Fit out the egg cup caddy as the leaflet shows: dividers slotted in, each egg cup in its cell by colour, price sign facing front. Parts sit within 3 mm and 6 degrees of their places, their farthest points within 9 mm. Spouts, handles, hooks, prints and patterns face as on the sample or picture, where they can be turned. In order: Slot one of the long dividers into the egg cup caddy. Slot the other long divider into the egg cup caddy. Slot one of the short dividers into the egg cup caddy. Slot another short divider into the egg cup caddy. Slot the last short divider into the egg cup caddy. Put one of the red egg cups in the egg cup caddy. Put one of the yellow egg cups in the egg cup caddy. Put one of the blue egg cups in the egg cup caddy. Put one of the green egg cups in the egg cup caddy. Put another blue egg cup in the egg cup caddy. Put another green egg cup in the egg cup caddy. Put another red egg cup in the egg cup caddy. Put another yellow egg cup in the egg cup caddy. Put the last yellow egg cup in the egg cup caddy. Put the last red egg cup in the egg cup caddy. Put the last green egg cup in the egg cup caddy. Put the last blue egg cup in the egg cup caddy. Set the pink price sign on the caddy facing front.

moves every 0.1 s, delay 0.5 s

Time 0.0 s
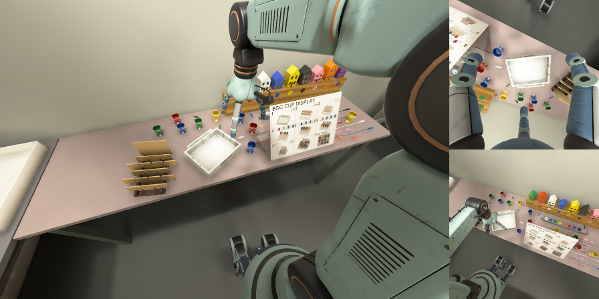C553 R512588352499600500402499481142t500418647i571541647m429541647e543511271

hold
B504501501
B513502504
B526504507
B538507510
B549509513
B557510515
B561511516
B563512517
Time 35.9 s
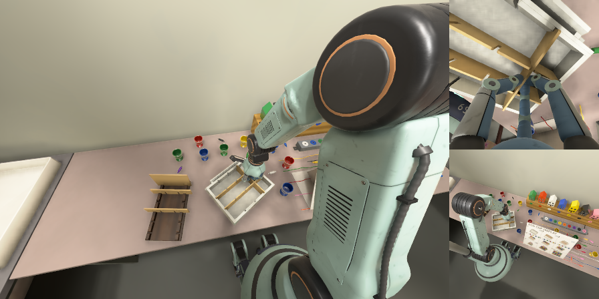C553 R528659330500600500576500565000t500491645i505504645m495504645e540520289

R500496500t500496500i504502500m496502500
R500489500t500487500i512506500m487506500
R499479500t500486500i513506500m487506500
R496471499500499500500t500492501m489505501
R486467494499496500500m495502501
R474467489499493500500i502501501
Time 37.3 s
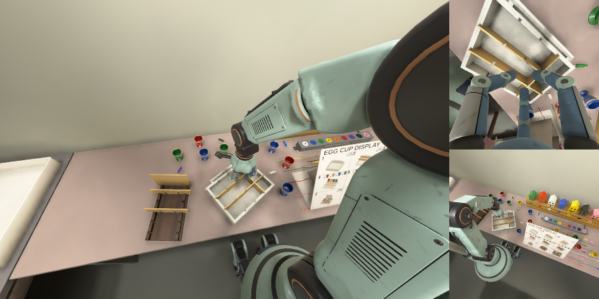C553 R515641324500600500566500575031t500476647i520512647m480512646e541512272

R447508480500484501500
R447508480500484501500
R448509480499484501500
R450509481499485501500
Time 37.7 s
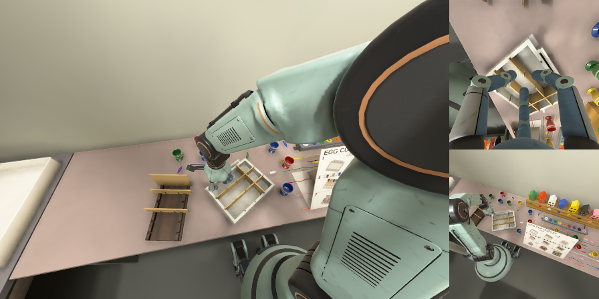C553 R490640314501600500544499590031t500476647i520512647m480512646e533514273

R455509483500488501500
R461508485500491501500
R469507488500495501500
R475507491500498501500
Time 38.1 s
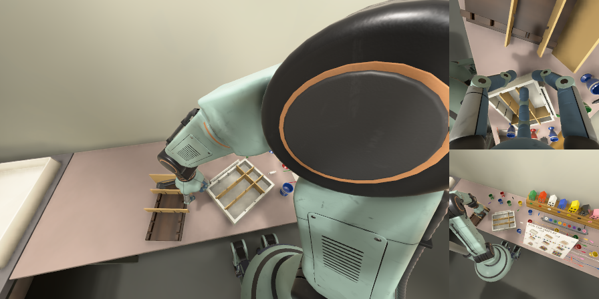C553 R467643305501600500521499598031t500476647i520512647m480512646e520518275

R482506494
R489505496
R495503498
hold
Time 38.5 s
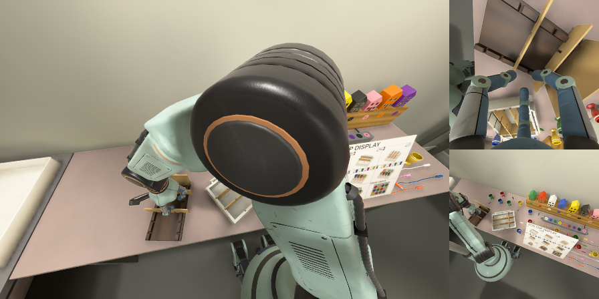C553 R447647297501600500503500600031t500476647i520512647m480512646e507524275

hold
hold
R501508500t500506500i495497500m504498501
R501516500
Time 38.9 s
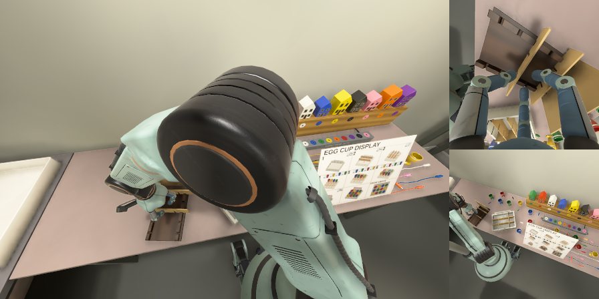C553 R440649294500600500501500600031t500476647i520512647m480512646e501528275

R500518500t500506500i495497500m504498500
R500515500t500506500i495497500m505497500
R501511500t500505500i495497500m505497500
R500506500t500506500i495497500m505497500
R500503500t500506500i495497500m505497500
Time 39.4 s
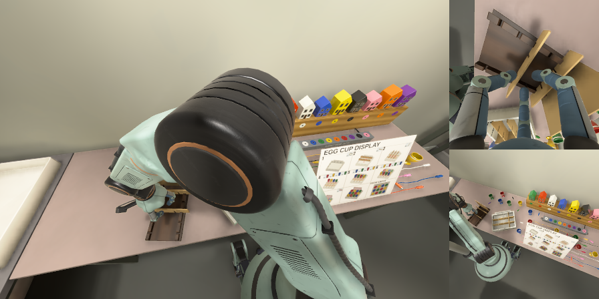C553 R439650294500600500501500600031t500477647i520512647m480512646e501529275

Rt500506500i495497500m506497500
Rt500500499i499499499m506497499
Rm506496499
Rt500508496i492494495m508494495
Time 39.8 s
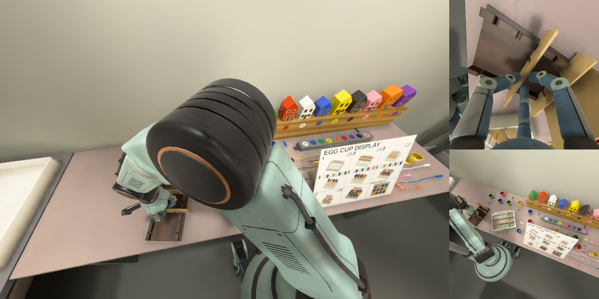C553 R439657294500600500501500600017t500485647i514509647m485509647e498531276

Rt500522489i477486485m520487485
Rt500531480i467480471m530481471
Rt500533476i466478466m533478465
Ri468478467
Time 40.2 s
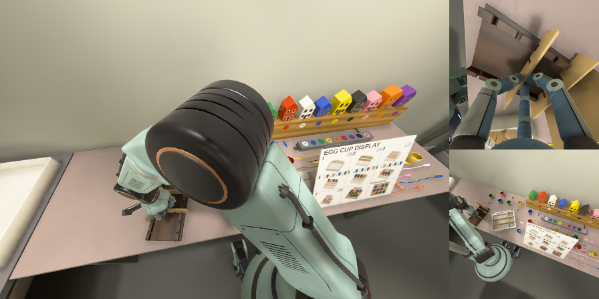C553 R439658294500600500501500600007t500489648i509507648m491507648e497532277

Rt500531477i467479466m533479465
hold
hold
R500495500
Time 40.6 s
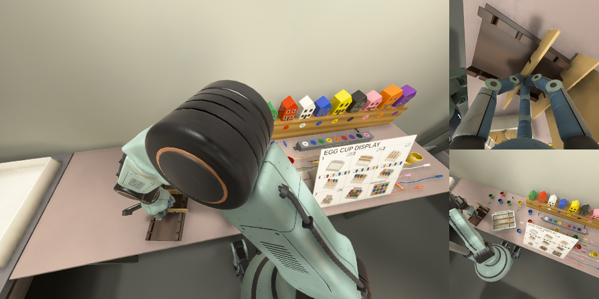C553 R439658294500600500501500600000t500491646i505505645m495505646e497532277

R500488500
R502479501
R506471501500501500500
R518467504500505499500
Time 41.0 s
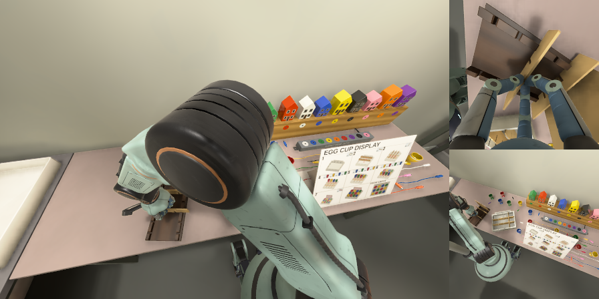C553 R439658294500600500501500600000t500492646i505505645m495505646e497532277

R532467507500509499500
R543471510500513500500
R549477511500516500500
R551483512500518500500
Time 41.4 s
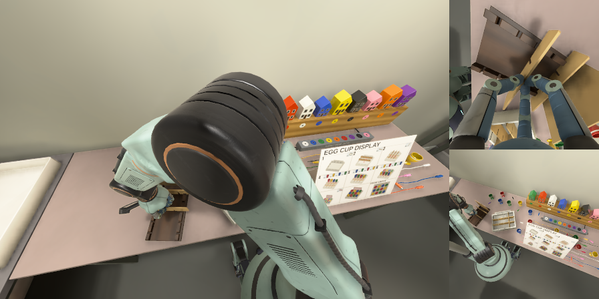C553 R440651294500600500501500600000t500492646i505505645m495505646e500529276

R552486513500518499500
R553489515499518499500
R553491516500518499500
R553494518500517499500
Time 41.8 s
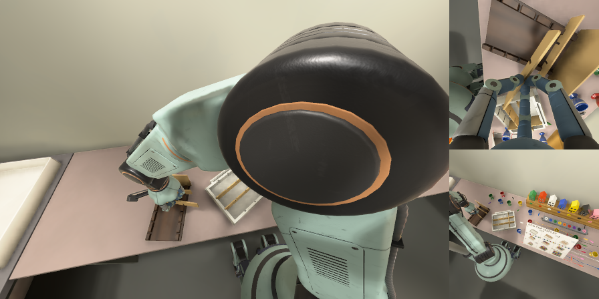C553 R454638297499600500516500599000t500492646i505505645m495505646e514520273

R553497519500517499500
R552501521500518499500
R550505521500517499500
R544510519500514499500
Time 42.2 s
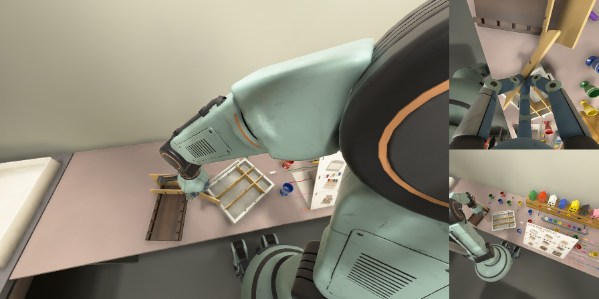C553 R477632304499600500542501591000t500492646i505505645m495505646e531513269

R538515517501512499500
R530519513501508499500
R521520510
R512518506500501499500
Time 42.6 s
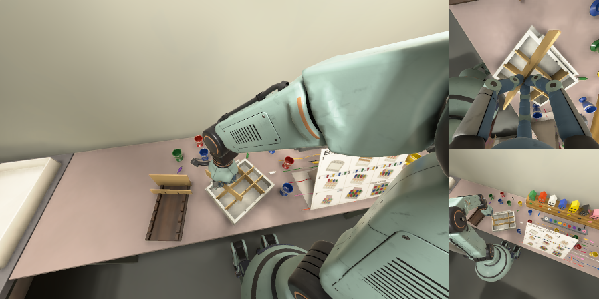C553 R500631312499600499564501577000t500492646i505505645m495505646e542510264

R506514503
R503508501
R501503501
hold
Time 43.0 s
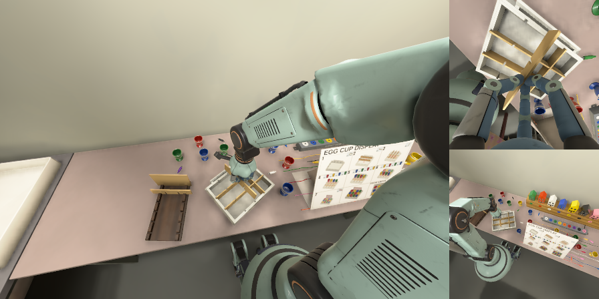C553 R515638319499600500575501566000t500492646i505505645m495505646e543510267

hold
hold
R499506500500500501500
R498512500
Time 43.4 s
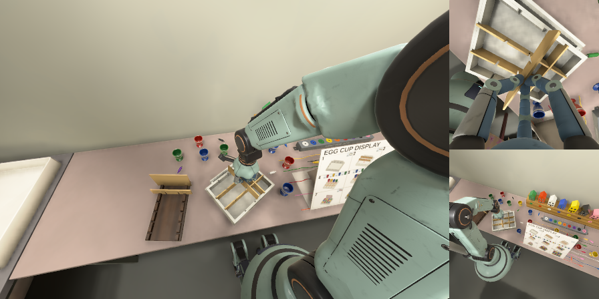C553 R517643320500600500575500566000t500492646i505505645m495505646e542512271

R499513500
R499512500
R500511500
R500509500
R500508500
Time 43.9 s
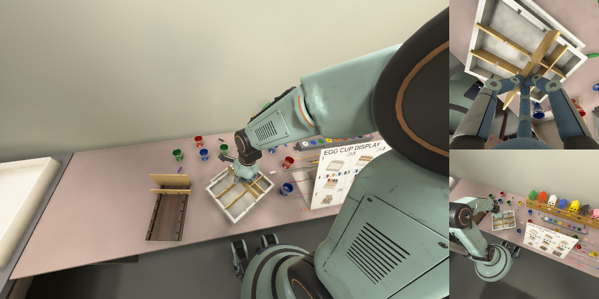C553 R517644320500600500575500566000t500492646i505505645m495505646e541512273

R500507500
R500505500
hold
R500502500
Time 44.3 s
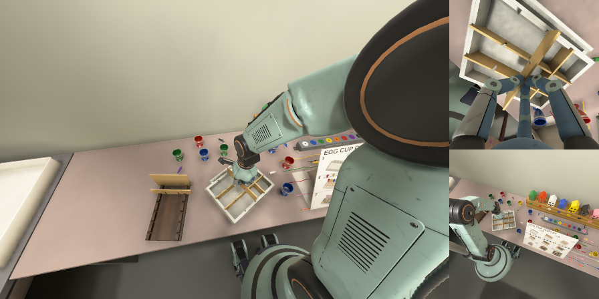C553 R517649320499600500575501566000t500492646i505505645m495505646e539514277

hold
hold
R500506500
R500512500
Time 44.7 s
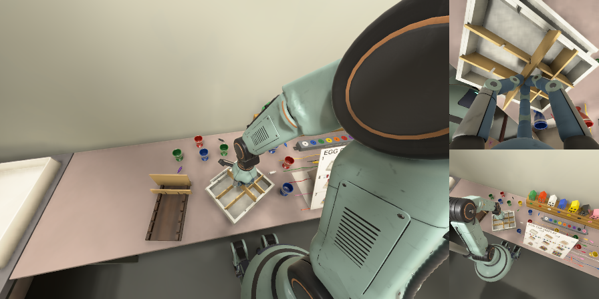C553 R517652320499600500575501566000t500492646i505505645m495505646e538515279

R500514500
R500514500
R500512501
R499509501
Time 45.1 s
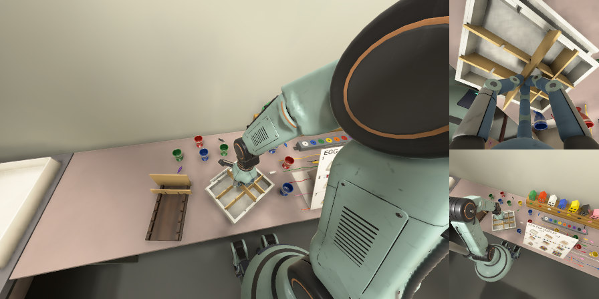C553 R517652320499600500575501566000t500492646i505505645m495505646e538515279

R499507501
hold
Rt500530478
hold
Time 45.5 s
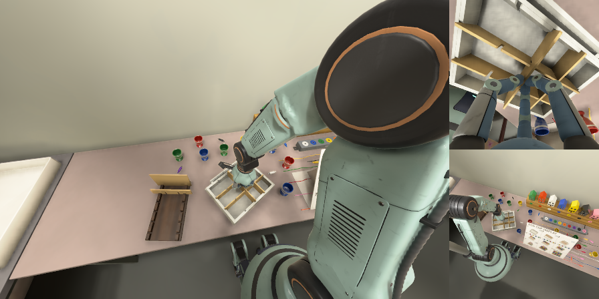C553 R517656320499600500575501566000t500492646i505505645m495505646e537517283

hold
Rt500517490i481488486m519487485
R500502501t500501500i499500500m501500500
Rt500498500i502501500m498501500
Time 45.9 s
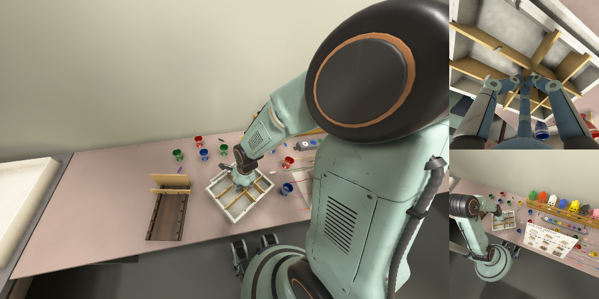C553 R517659320499600500575501566000t500492646i505505645m495505646e536518285

R500501500t500496500i503502500m497502500
R500496500t500490499i509504500m491504499
R500489500t500485500i514505501m488505500
R499479500t500489500m489504500
R496471500500499500500
R484466498500496500500t500499500
R471466495501491500500t500501500i501500500
R459471493501486500500
